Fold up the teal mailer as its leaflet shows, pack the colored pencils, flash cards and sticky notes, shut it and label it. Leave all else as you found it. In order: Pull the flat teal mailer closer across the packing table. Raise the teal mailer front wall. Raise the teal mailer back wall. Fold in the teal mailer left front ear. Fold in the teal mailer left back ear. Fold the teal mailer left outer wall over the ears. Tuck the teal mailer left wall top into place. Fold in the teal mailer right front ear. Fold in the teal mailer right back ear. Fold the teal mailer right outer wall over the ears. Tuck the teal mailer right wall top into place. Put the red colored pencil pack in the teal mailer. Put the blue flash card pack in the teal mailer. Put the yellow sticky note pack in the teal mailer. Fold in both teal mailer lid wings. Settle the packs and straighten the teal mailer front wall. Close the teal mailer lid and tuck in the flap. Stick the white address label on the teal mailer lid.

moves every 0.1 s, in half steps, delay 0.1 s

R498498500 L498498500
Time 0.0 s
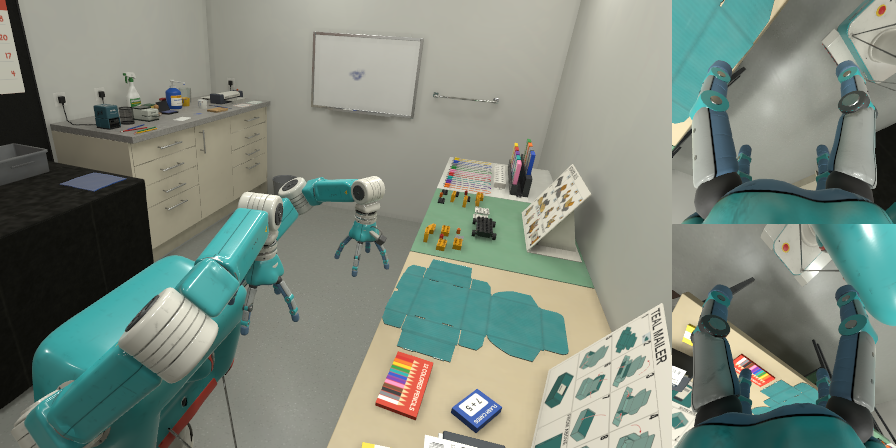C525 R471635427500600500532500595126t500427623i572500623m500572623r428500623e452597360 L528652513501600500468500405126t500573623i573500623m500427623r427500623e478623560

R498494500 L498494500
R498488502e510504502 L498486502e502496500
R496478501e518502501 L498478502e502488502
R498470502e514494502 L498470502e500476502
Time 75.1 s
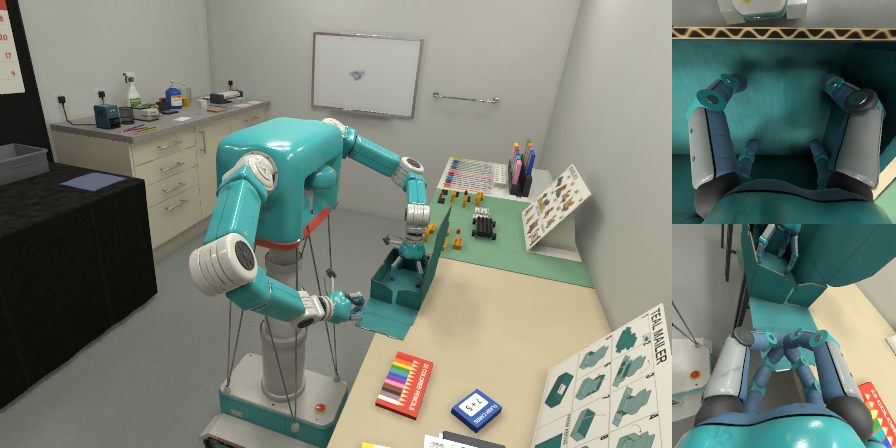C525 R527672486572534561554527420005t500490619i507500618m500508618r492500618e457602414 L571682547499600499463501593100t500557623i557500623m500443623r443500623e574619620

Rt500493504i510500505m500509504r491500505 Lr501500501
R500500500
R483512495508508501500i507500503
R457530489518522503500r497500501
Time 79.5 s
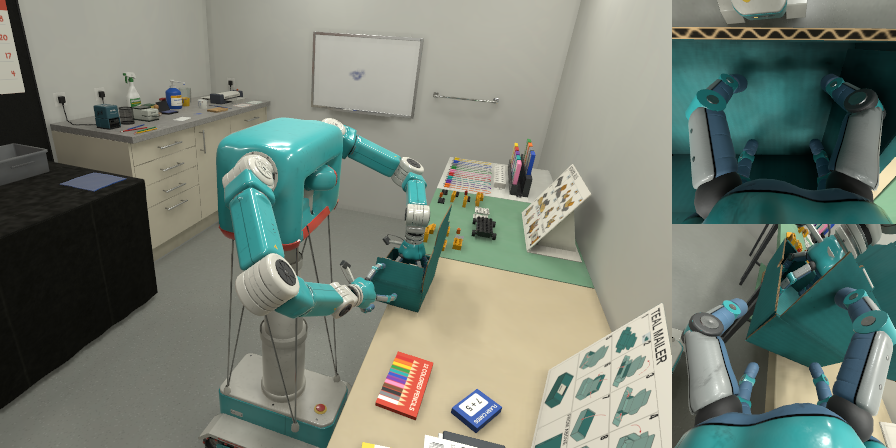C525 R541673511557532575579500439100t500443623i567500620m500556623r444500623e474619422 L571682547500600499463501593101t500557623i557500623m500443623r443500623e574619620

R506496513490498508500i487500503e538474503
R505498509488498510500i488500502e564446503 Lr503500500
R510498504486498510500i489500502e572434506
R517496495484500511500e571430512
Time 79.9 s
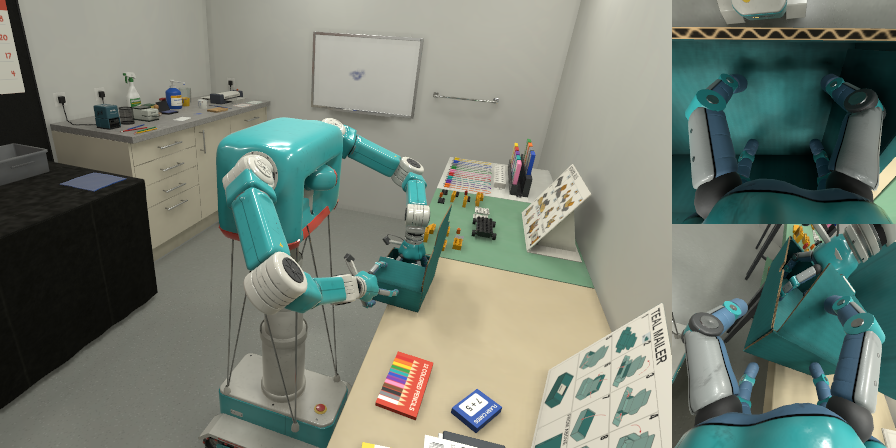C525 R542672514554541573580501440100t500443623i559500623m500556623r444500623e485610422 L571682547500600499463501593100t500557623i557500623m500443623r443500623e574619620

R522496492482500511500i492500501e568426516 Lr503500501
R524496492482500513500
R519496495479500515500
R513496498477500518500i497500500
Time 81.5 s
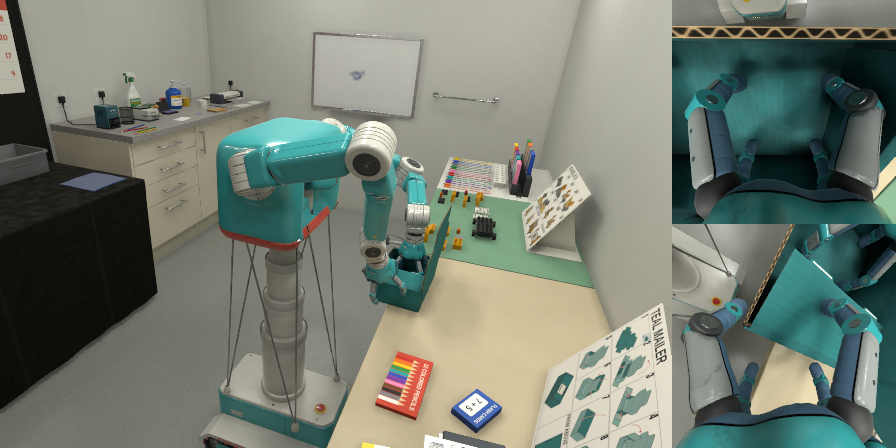C525 R547671512526587541581503441100t500443623i557500623m500556623r444500623e522559462 L571682548500600499463501593100t500557623i557500623m500443623r443500623e574619620

R498498500499488526500 Li494500502
R502498500500488524500e498514486
R502498498501490520500
R503500496498494514500i498500500
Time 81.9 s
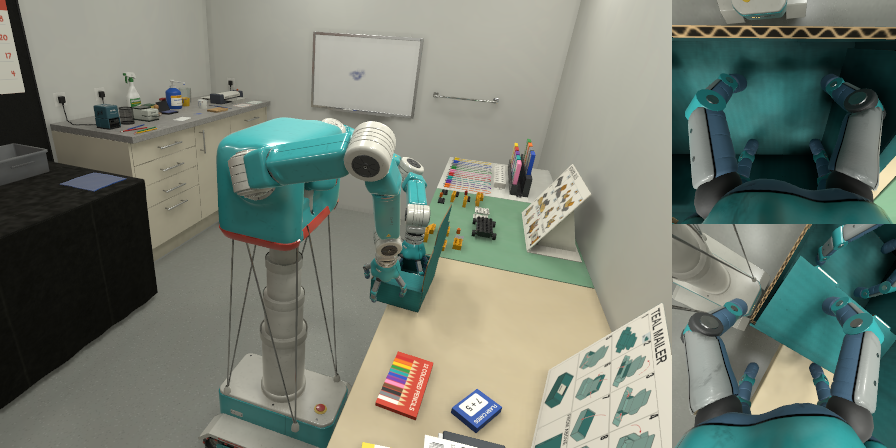C525 R547671512506590543584519448100t500443623i559500623m500556623r444500623e522561459 L571682548500600499463501593100t500557623i557500623m500443623r443500623e574619620

Li494500501
R500498502500500502500i496500501
R500498500
R500500500i496500501
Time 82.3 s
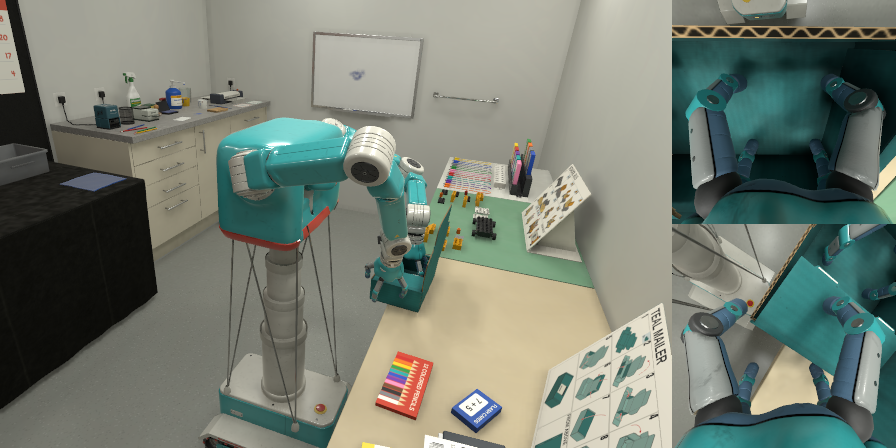C525 R547671511501591543584522450100t500443623i559500623m500556623r444500623e522561459 L571682548500600499463501593100t500557623i557500623m500443623r443500623e574619620

Ri495500501
Re499506494
Ri495500500e495514481
Ri495500500e494520477
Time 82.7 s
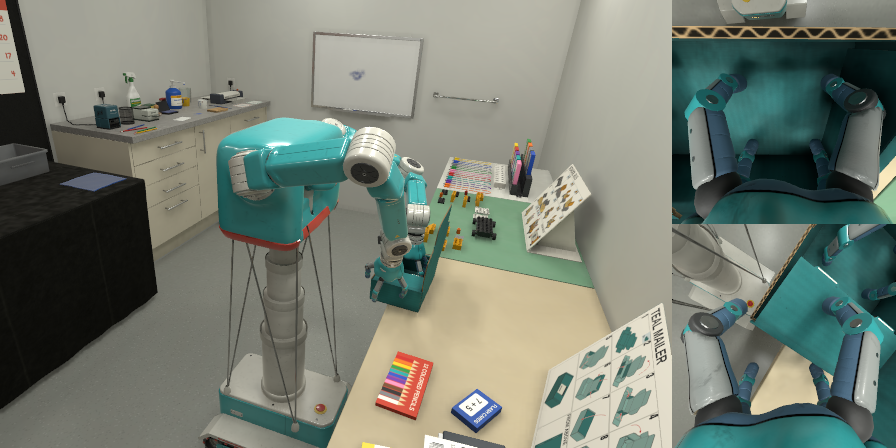C525 R547671511501590543584522450100t500443623i558500623m500556623r444500623e521563457 L571682548500600499463501593100t500557623i557500623m500443623r443500623e574619620

Ri495500500e492522474
Re489528468
Ri495500501e488534465 Li493500502
Re484538461
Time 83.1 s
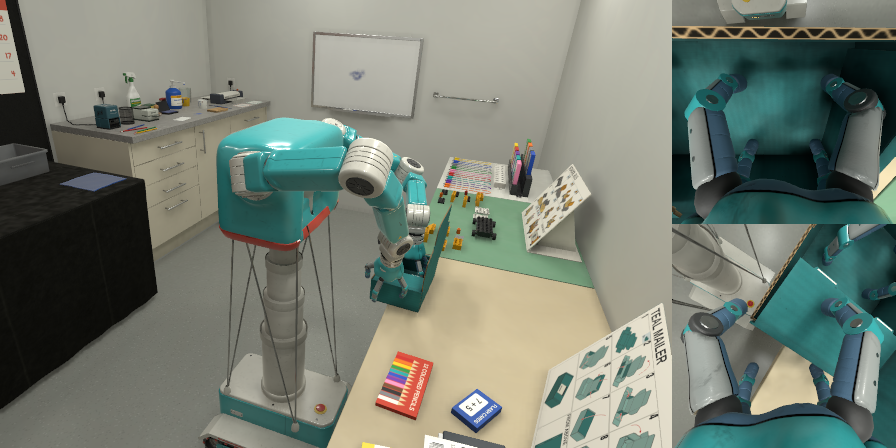C525 R547671511501591543583522450100t500443623i557500623m500557623r444500623e519568450 L571682547500600499463501593100t500557623i557500623m500443623r443500623e574619620

R500500502e483544460
Re482552464
Re478558462 Li493500501e501502496
R500498500i497500500e474564461 Le499496496
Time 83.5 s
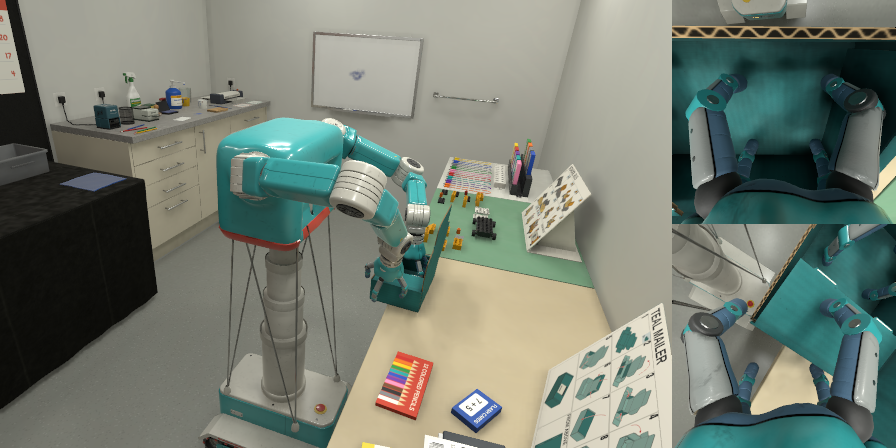C525 R547671512501591542583522450100t500443623i556500623m500557623r444500623e514579441 L571682547500600499463501593100t500557623i557500623m500443623r443500623e574618620

Re473570467
Ri498500500e474570473
Re473572479
Re471578483
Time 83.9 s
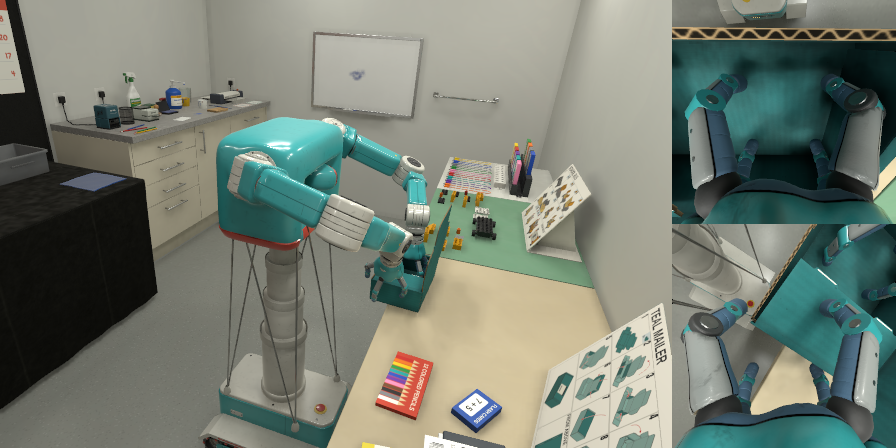C525 R546671511501591542584522450100t500443623i556500623m500557623r444500623e508594435 L571683547500600499463501593100t500557623i557500623m500443623r443500623e574618620

R502498500e471576489
Ri499500500e486542498
hold
hold
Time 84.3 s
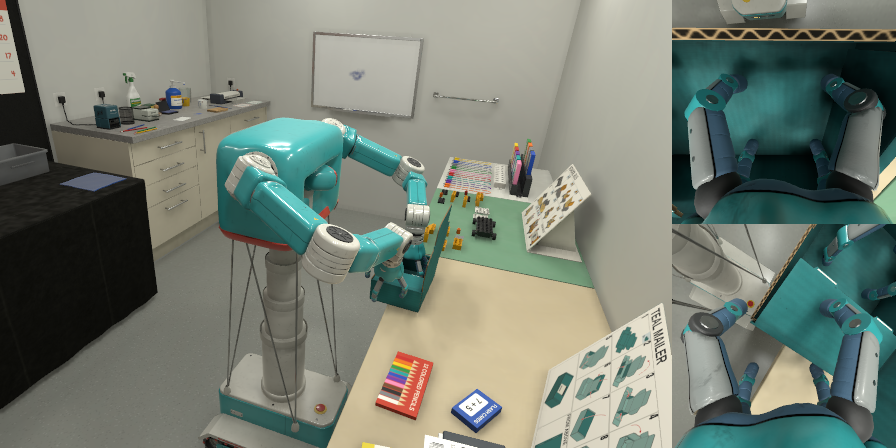C525 R547671511501591542584522450100t500443623i555500623m500557623r444500623e504604433 L571683547500600499463501593100t500557623i557500623m500443623r443500623e574618620

R501500504490508500500 L499516504
R503502509480516501500i500500501 L499520504
R504504511473520501500 L499522504i494500502r505500501
R504506511471524503500 L499524504
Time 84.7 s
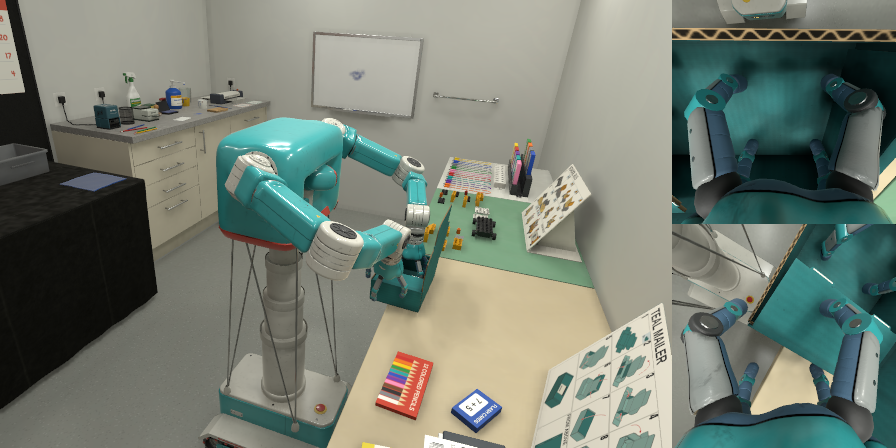C525 R547671512504594533579517441100t500443623i556500623m500557623r444500623e509602437 L571683547500600499463501593100t500557623i557500623m500443623r443500623e574618620

R505506509472528509500
R501508506475532518500
R497508504477532525500
R498508502481532529500
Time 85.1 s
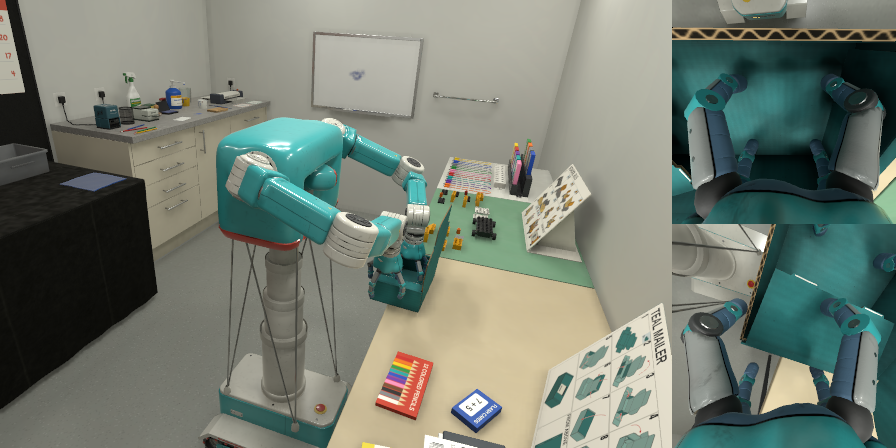C525 R547673514500599513563510423100t500443623i557500624m500557623r444500623e517601446 L571683547500600499463501593100t500557623i557500623m500443623r443500623e574618620

R496512501483534529500i499500500 Lr506500502
R491516503485532528500
R487520502488524522500
R486522500491516517500i499500500
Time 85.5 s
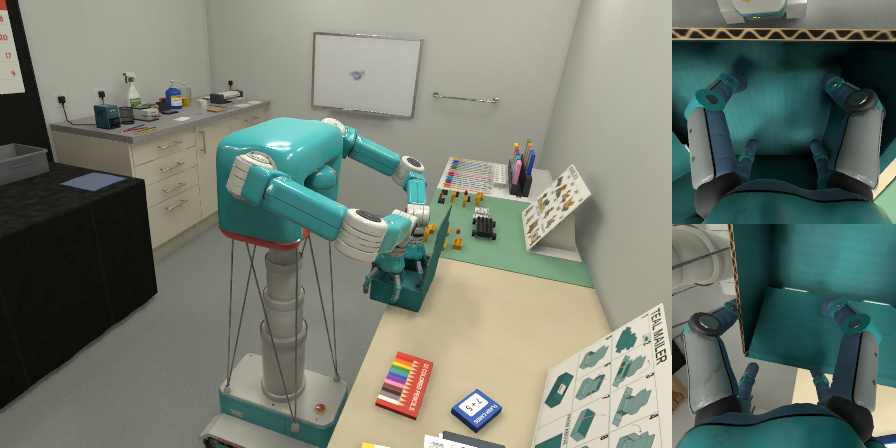C525 R545676514481598503541511409100t500443623i558500623m500557623r444500623e521603453 L571683547500600499463501593100t500557623i557500623m500443623r443500623e574618620

R489518494494508511500i498500500
R492512488 Li494500503
R492508486499500504500i497500500
R492504486
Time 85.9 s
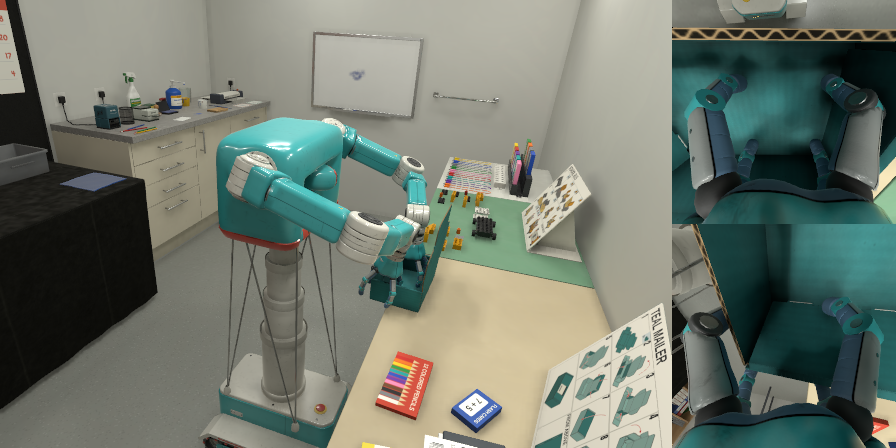C525 R543679512475597501535510407100t500443623i558500623m500557623r444500623e521605453 L571682547500600499463501593100t500557623i557500623m500443623r443500623e574618620

R494500487i496500500 L499526504
R496498485i494500501 Li494500502r506500501
R497498483i492500501
R497496481i490500502
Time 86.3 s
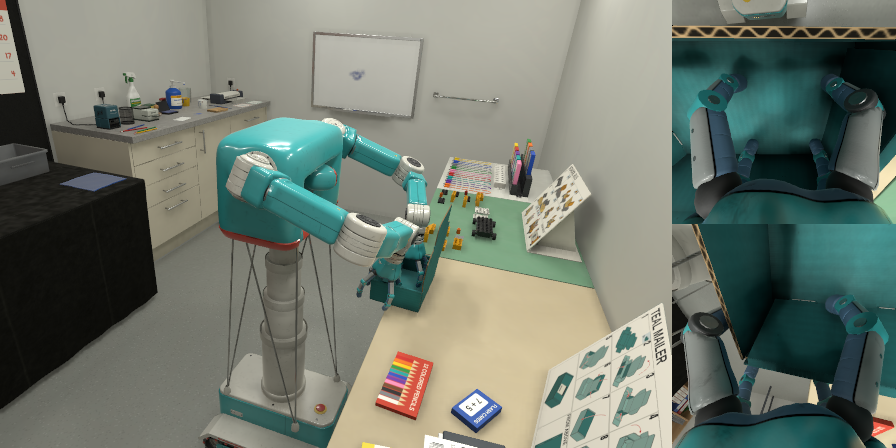C525 R541679511475597501536511407100t500443623i563500622m500557623r444500623e520605451 L571682547500600499463501593100t500557623i557500624m500443623r443500623e574618620

R498496477i488500502
R498494475i486500502 Li493500501
R496494475i483500502
R496494475i480500502 Li492500501r504500501
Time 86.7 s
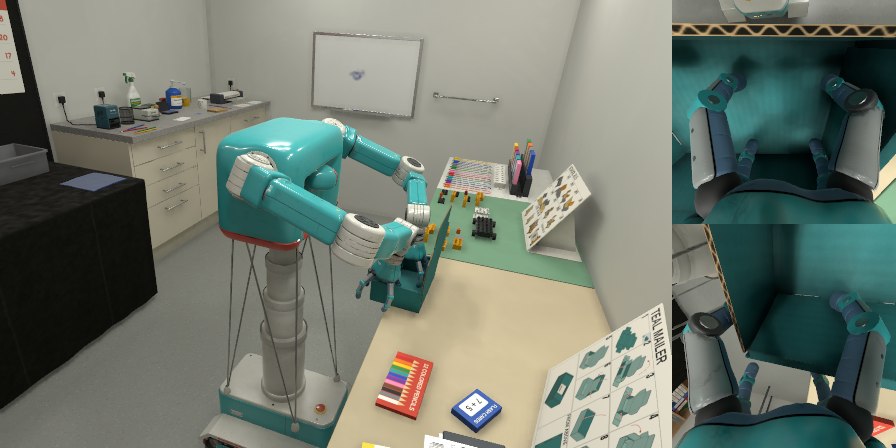C525 R540679508474597501537511408100t500443623i566500621m500557623r444500623e518604449 L571682547500600498462502593100t500557623i558500623m500443623r445500623e574618619

Ri479500502
Ri477500502 Li491500502r503500501
Ri477500502
Ri477500501 Li490500502
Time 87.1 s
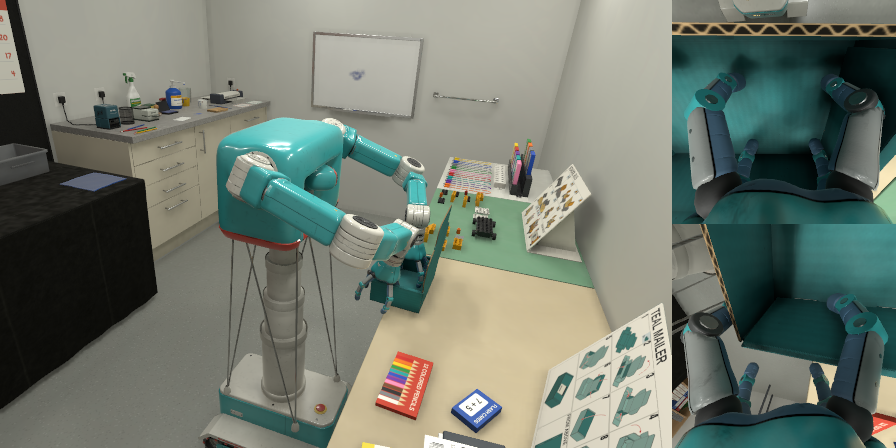C525 R540678506474596501536511408100t500443623i562500622m500557623r444500623e518604448 L571682547500600498462502593100t500557623i558500623m500443623r445500623e574618619

Ri477500501
Ri478500500 Lr502500501
Ri478500500 Li489500501
Ri478500500
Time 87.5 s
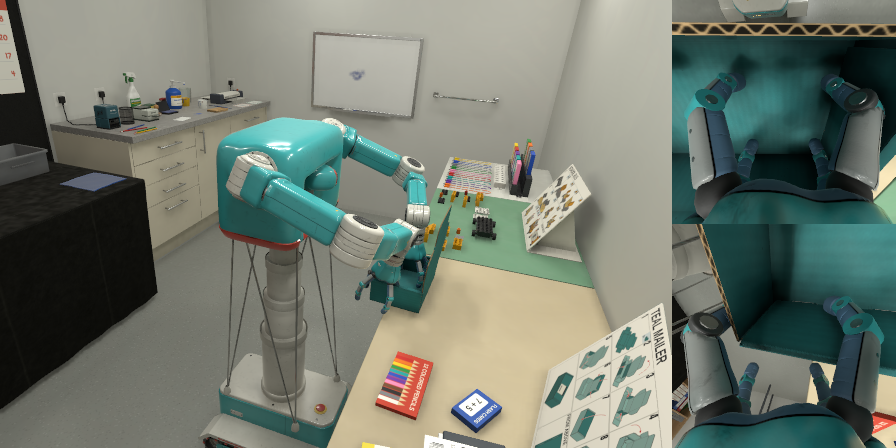C525 R540678506474597501536511407100t500443623i559500623m500557623r444500623e518604448 L571682547500600498462502593100t500557623i558500623m500443623r445500623e574618619

R498496489i478500500 Lr501500501
R496496487i478500499 Lt500499500i488500502
R497498483i478500499
R497498481
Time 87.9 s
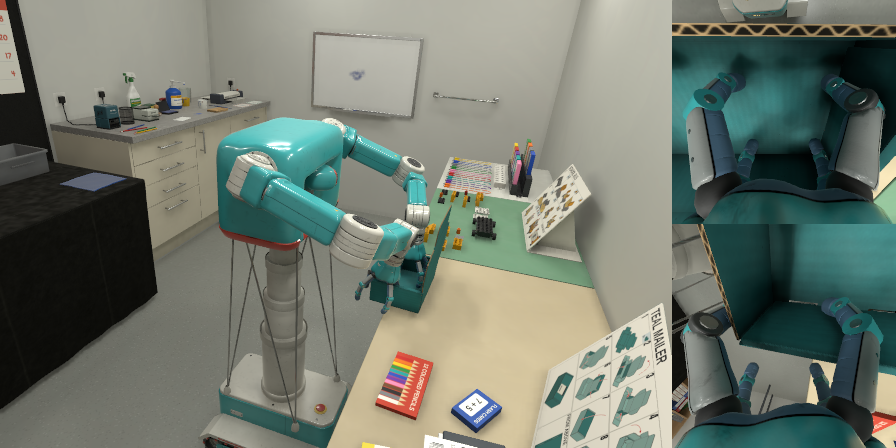C525 R540678506474597501537511408100t500443623i558500623m500557623r444500623e517604447 L571683547500600499463501593100t500557623i558500623m500443623r444500623e574618619

R497498483 Li487500502r500500501
hold
hold
hold
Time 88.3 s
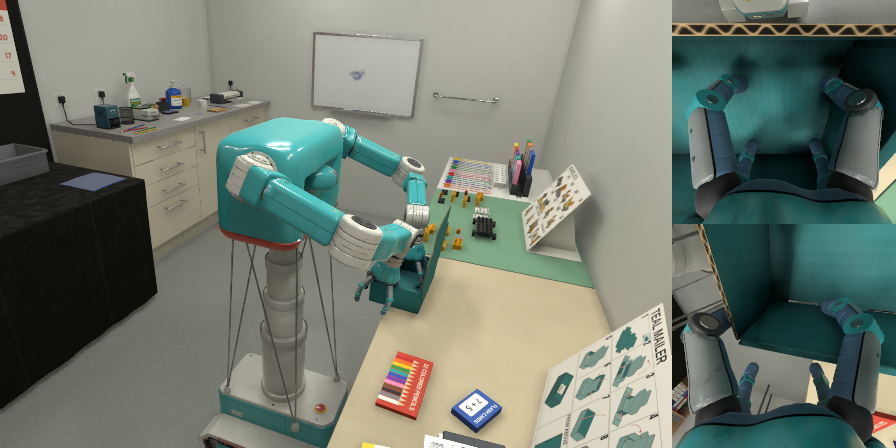C525 R539678505474597501537511408100t500443623i557500623m500557623r444500623e517604447 L571682546500600499463501593099t500556623i556500623m500443623r444500623e574618618

R498500489498504500500i477500500 Lt500501499i490500502
Lr499500501
R501498496 Li491500502
R503496505
R506492511 Lt500504500
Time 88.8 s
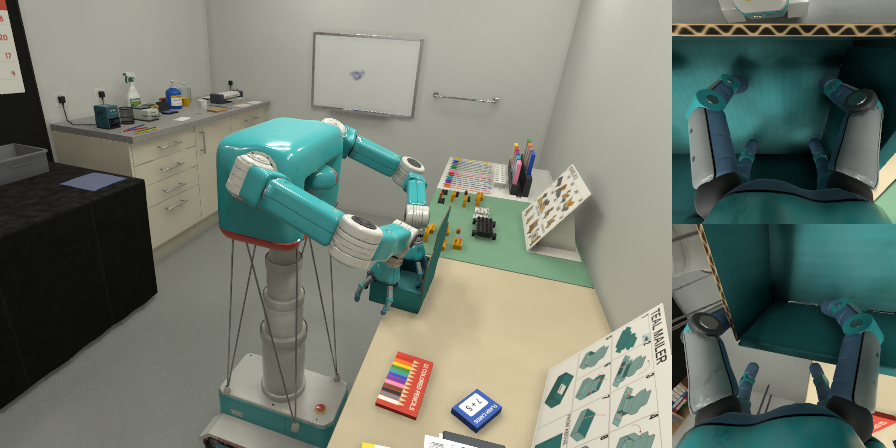C525 R540679505475597501537510408100t500443623i556500623m500557623r444500623e518604448 L571682546500600499463501593097t500554623i556500623m500443623r444500623e574618619

R508490514 Lr498500501
R507492509i485500499 Lt500504500
Ri491500499 Lt500503499i492500502
Ri495500499 Lt500503499
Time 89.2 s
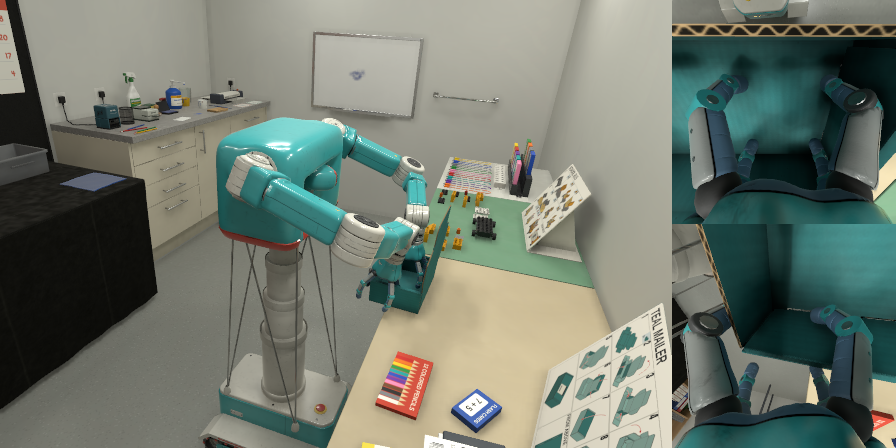C525 R541678507474597500536510407100t500443623i544500624m500557623r444500623e519604449 L571682546500600499463501593100t500557623i556500623m500443623r444500623e574618619

Ri498500500
R502496502i501500500 Lr497500500
R505494505i502500500 Li493500502
R508492510i504500500
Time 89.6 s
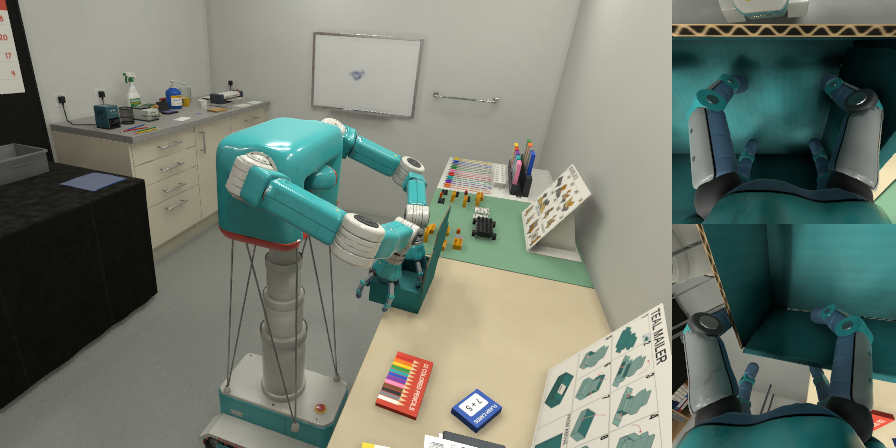C525 R541677508474597500536510407100t500443623i546500624m500557623r444500623e519604450 L571682546500600499463501593100t500556623i555500623m500443623r444500623e574618619

R508492512i507500500
R508494512i509500500 Li494500503
Ri508500499 Lr496500501
hold
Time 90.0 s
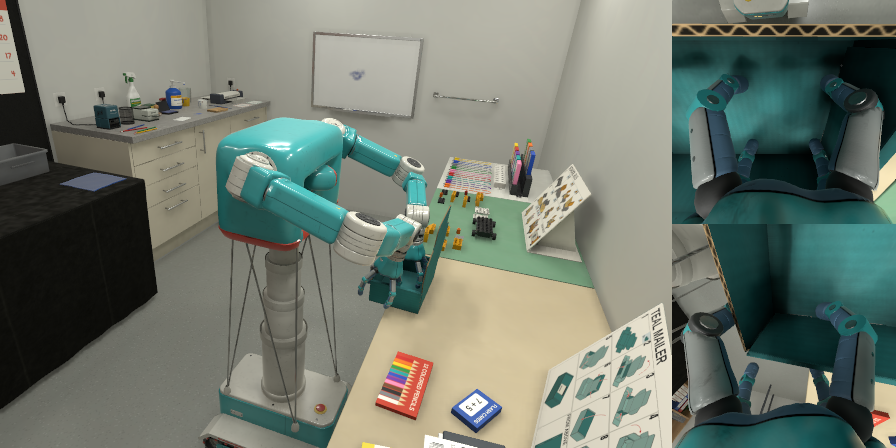C525 R542676510474597500536510407100t500443623i554500624m500557623r444500623e520604451 L571682546500600498463501593100t500556623i555500623m500443623r444500623e574618619

Li495500502r496500500
hold
Rt500500501i501500500 Li496500502
Lt500504499
Lr496500500
Li497500502
R504500501 Lt500503499i497500501
Li498500501
Lr495500500
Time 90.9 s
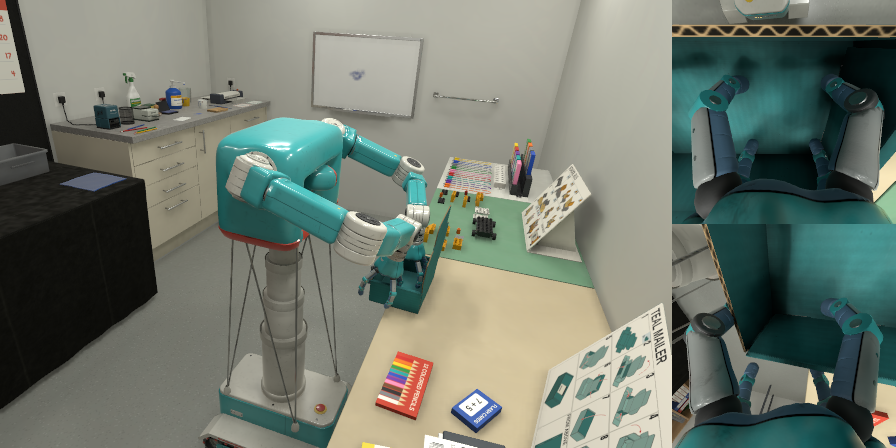C525 R542676510474597501536510407101t500443624i557500623m500557623r444500623e520604451 L571682546500600498463501593100t500557623i555500624m500443623r444500623e574618619

Rt500501499
R498484498497500495500 Li499500501
R494460489492502486500
R495444483493502481500e491452472
R501442482498500479500e485450467 Li500500502
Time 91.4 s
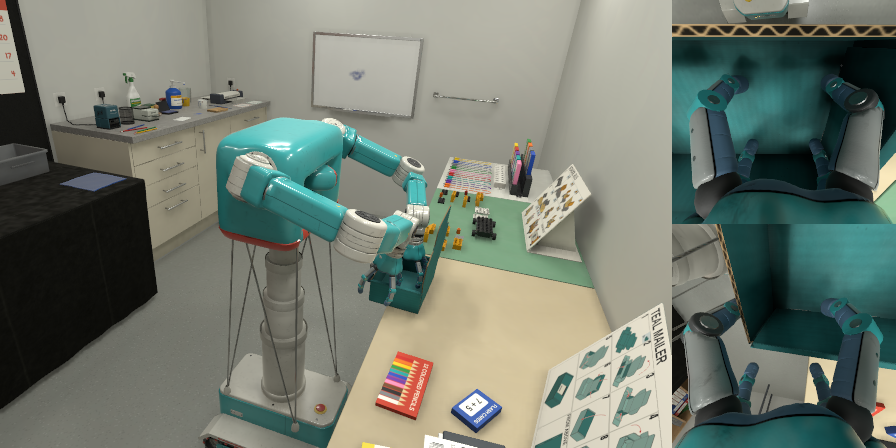C525 R542671508481598497536504407100t500444623i557500623m500557623r444500623e519598447 L571682546500600499463501593100t500557623i555500623m500443623r444500623e574618619

R514456476501500480500e480466466 Li500500502
R532476469505500481500e477484470
R542492467507500485500e480488474 Li500500501r494500500
R544500467504500490500e487496483 Li501500501
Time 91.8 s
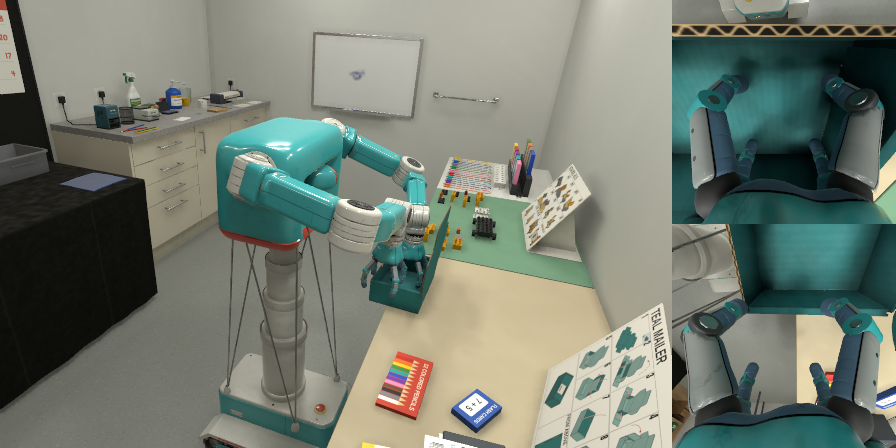C525 R546663502497600500536501407100t500444623i557500623m500557623r444500623e514592441 L571682546500600498463501593100t500557623i555500623m500443623r444500623e574618619

R537506476
R522512490
R511518498 Li502500501r493500499
R504522501
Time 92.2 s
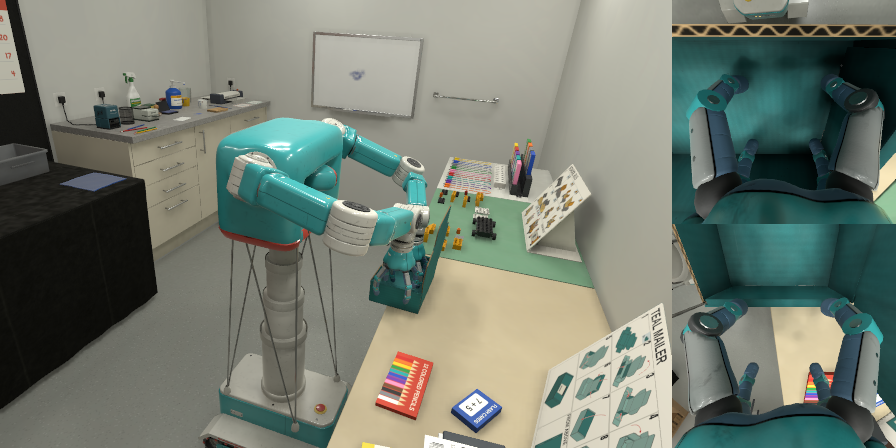C525 R552665497500600501536501407100t500444623i557500623m500557623r444500623e514594440 L571682546500600499463501593100t500557623i555500623m500443623r444500623e574618619

R500522500 Lt500502499
R498526498498500502500
R498526498 Li503500501
R498526498t500500501 Lt500503499
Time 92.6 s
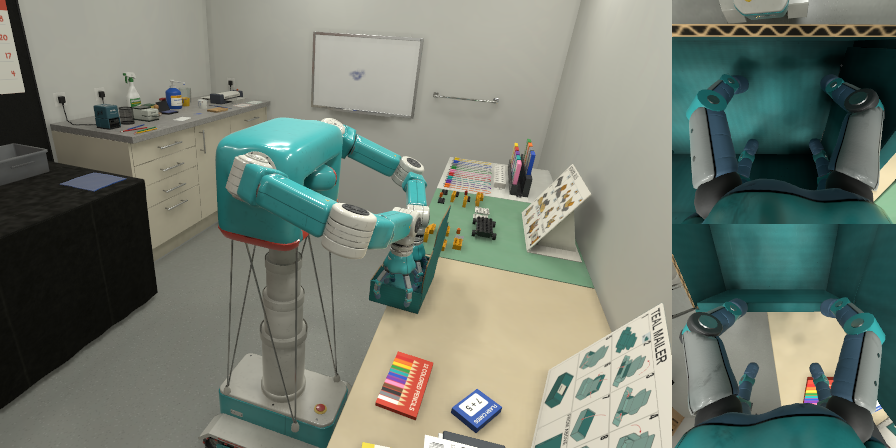C525 R553667498502600502537501407100t500443622i556500622m500557623r444500623e513595440 L571682546500600499463501593099t500556623i555500623m500443623r444500623e574618619

Ri501500502
Li504500501r492500499
Ri502500502
R498514500t500500501 L502518514
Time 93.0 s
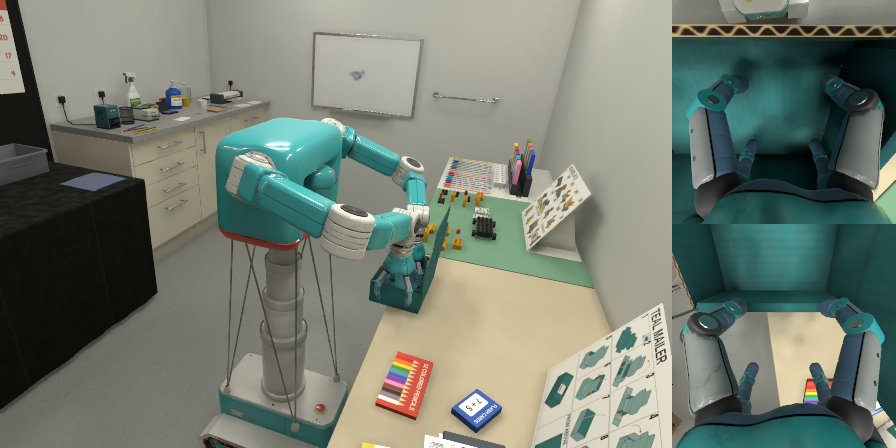C525 R553667498503600503537502407100t500443623i556500623m500557623r444500623e513595439 L571682546500600499463501593099t500556623i555500623m500443623r444500623e574618619

R498494500 L502506511502500500500t500504499i505500500
R498476500t500500501 L500498502500498500500
R500460500 L496492487i505500500
R499462494i499500500 L492490466t500499501
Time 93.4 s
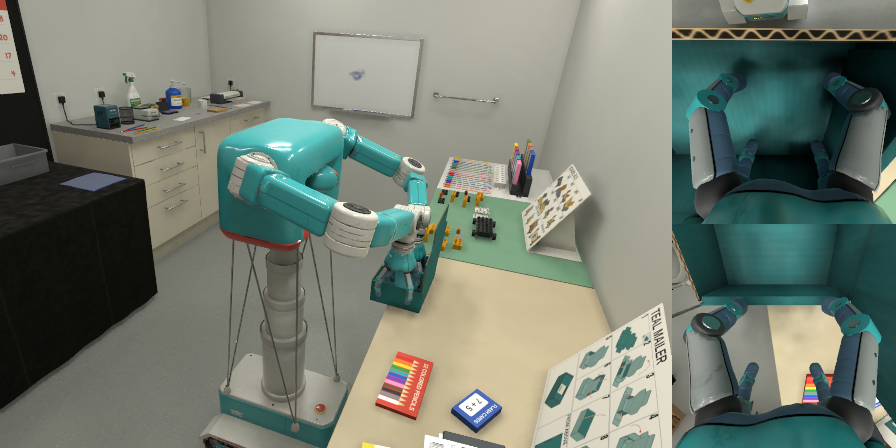C525 R553663497500600501536500407100t500443624i558500624m500557623r444500623e513592439 L571682545499600499462501592103t500560622i559500623m500443623r437500622e574618618

R505474485t500500499i499500499 L489490447t500497501i498500500r504500501
R510486477 L495496444r506500501
R515492472 L508498457r506500501
R512496476 L520496467
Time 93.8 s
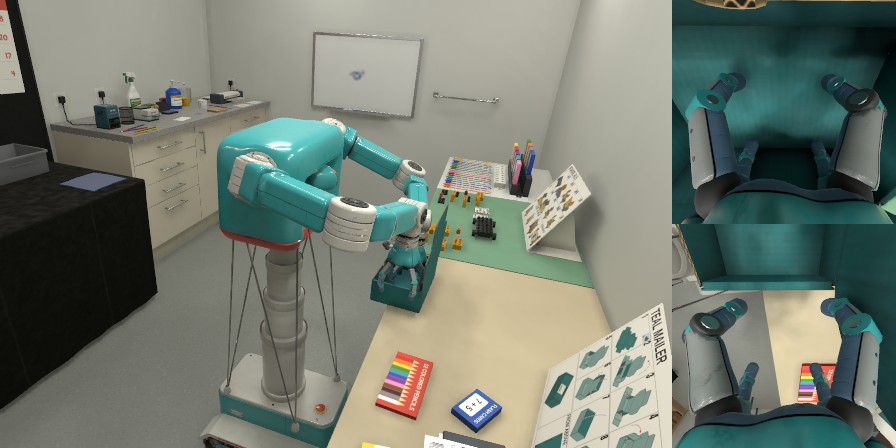C525 R555659493500600500536500407100t500443623i557500623m500557623r444500623e512590438 L570681536499600499462501592100t500557623i558500623m500443623r441500623e573618610

R507498485 L533496473i499500500r502500500
R504498490 L543498473
L550498472
L551498474
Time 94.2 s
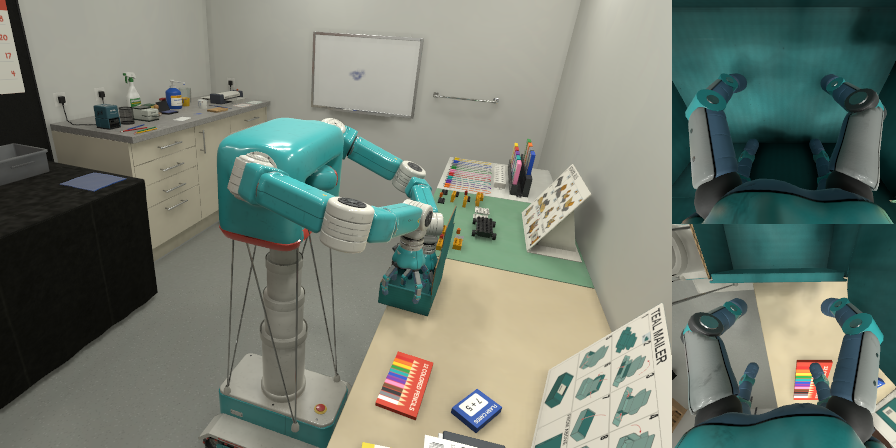C525 R557659490500600500536500407100t500443623i557500623m500557623r444500623e511590437 L579681528499600499462501592100t500557623i557500623m500444623r443500623e571616600

L549498476
L542498479
L533498483
L522498490
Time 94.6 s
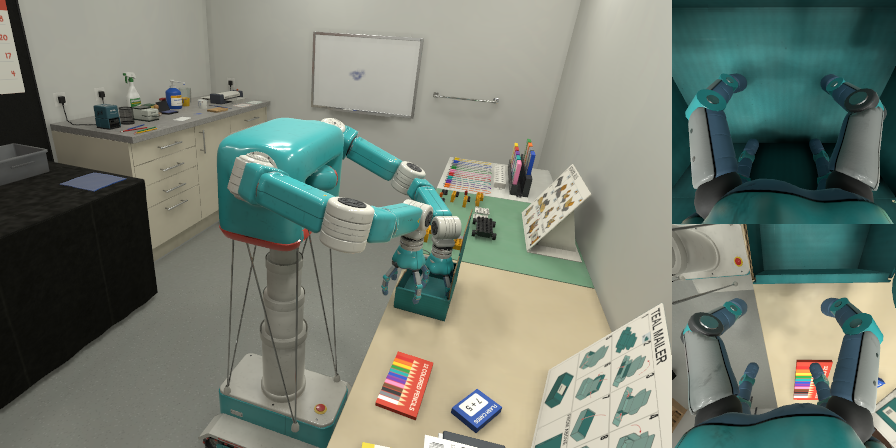C525 R557659490500600500536500407100t500443623i557500623m500557623r444500623e511590437 L589681523499600499462501592100t500557623i557500623m500444623r443500623e569615593

L509496497
hold
hold
hold
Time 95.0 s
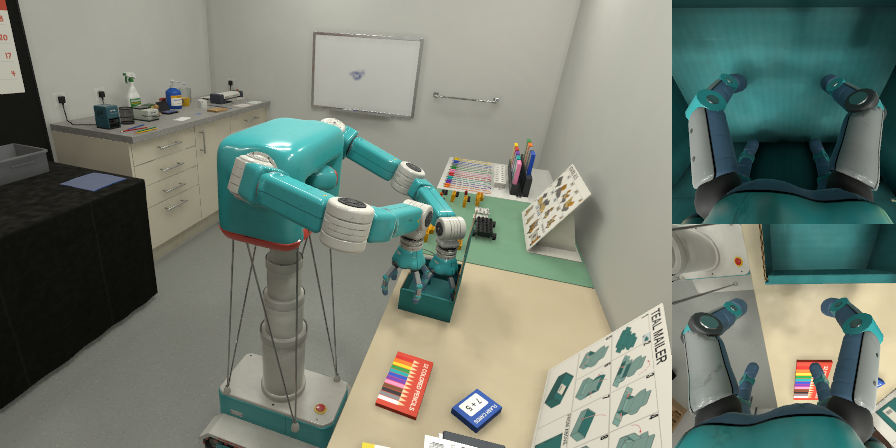C525 R557659490500600500536500407100t500443623i557500623m500557623r444500623e511590437 L590681523499600498462501592100t500557623i557500623m500444623r443500623e569615592

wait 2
R496496501 L496498501
hold
L498496502
L498496502
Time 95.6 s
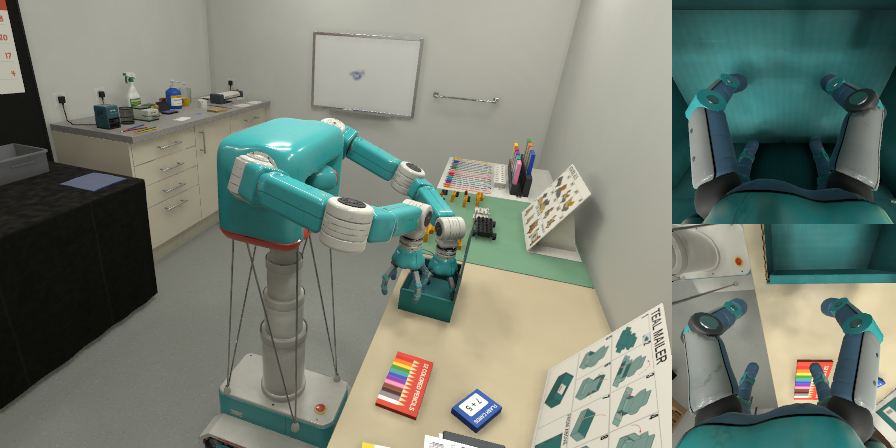C525 R556659490500600500536500407100t500443623i557500623m500557623r444500623e511590437 L590681523499600499462501592100t500557623i557500623m500444623r443500623e569615592

R498498500
R497498495t500497500i503500500m500503500r496500500
R497498461t500488500i512500500m500512500r488500500 L496486501
R494500420t500486501i515500500m500516500r484500500e455490458 L491472503
